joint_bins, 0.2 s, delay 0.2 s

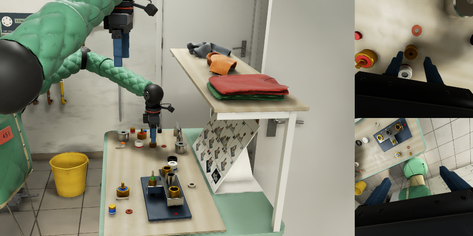R joints 127 40 -83 113 129 -105 80, 537 -95 1376, 0 0 -100, 0 -100 0, 110. L joints 113 82 -122 124 88 -80 52, 577 472 896, 0 -1 -100, 18 -98 1, 47. Torso joints 618. Camera 713 -1147 1593, -2 94 -35, 100 3 3

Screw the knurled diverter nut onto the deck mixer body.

128 128 128 128 128 128 128 255 128 128 128 128 128 128 128 109 128
